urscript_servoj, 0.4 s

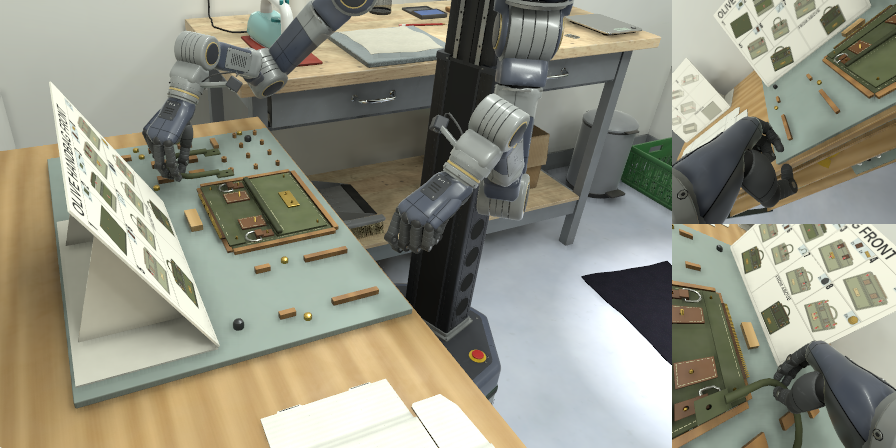R joints 50 46 -61 94 42 -76 1, 551 -218 62, 0 0 -100, 94 35 0, 5, tips 15 36 124, 24 56 126, 7 56 125, -10 42 56, -22 42 51. L joints 40 15 -17 121 27 -102 -24, 418 271 76, 0 0 -100, -97 26 0, 10, tips 18 -29 107, 17 -65 108, 7 -43 74, -10 -40 66, -21 -39 60. Torso joints 553. Base. Camera 1077 735 640, -60 -58 -55, -72 70 4
servoj([0.8765, 0.8092, -1.0677, 1.6326, 0.7414, -1.3250, 0.0204]) # right
rq_move(241) # right
set_thumb([0.015, 0.036, 0.124]) # right
set_index([0.024, 0.056, 0.126]) # right
set_middle([0.007, 0.056, 0.125]) # right
set_ring([-0.010, 0.042, 0.056]) # right
set_little([-0.022, 0.042, 0.051]) # right
servoj([0.7057, 0.2570, -0.3024, 2.1048, 0.4646, -1.7751, -0.4202]) # left
rq_move(228) # left
set_thumb([0.018, -0.029, 0.107]) # left
set_index([0.017, -0.065, 0.108]) # left
set_middle([0.007, -0.043, 0.074]) # left
set_ring([-0.010, -0.040, 0.066]) # left
set_little([-0.021, -0.039, 0.060]) # left
set_torso([0.553])
set_base([0.000, 0.000, 0.0000])

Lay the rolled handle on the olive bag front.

servoj([0.6813, 0.8077, -1.1044, 1.6613, 0.6100, -1.3520, 0.2520]) # right
rq_move(255) # right
set_thumb([0.018, 0.058, 0.115]) # right
set_index([0.022, 0.045, 0.121]) # right
set_middle([0.005, 0.046, 0.120]) # right
set_little([-0.021, 0.041, 0.051]) # right
servoj([0.7052, 0.2583, -0.3026, 2.1037, 0.4645, -1.7751, -0.4193]) # left
rq_move(227) # left
set_base([0.000, 0.000, -0.0002])
